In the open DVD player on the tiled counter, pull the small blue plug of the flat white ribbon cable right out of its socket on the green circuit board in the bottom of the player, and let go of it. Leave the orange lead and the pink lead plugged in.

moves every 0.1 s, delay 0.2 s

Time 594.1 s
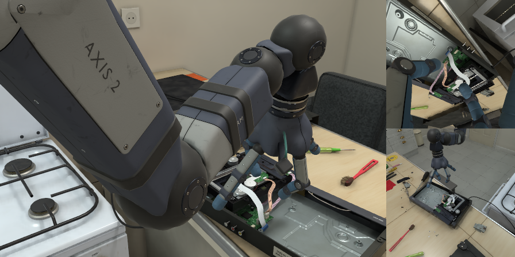C523 R535587385498598522442481579047t500469646i615500629m500531647r385500629e494551328

hold
hold
hold
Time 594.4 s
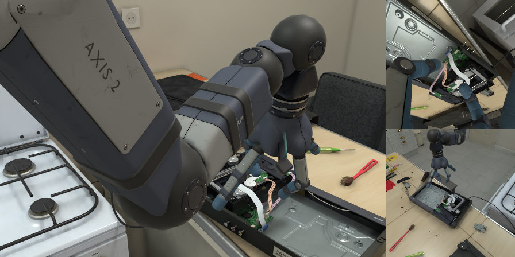C523 R535587385498598522442481579047t500469646i615500629m500531647r385500629e494551328

done
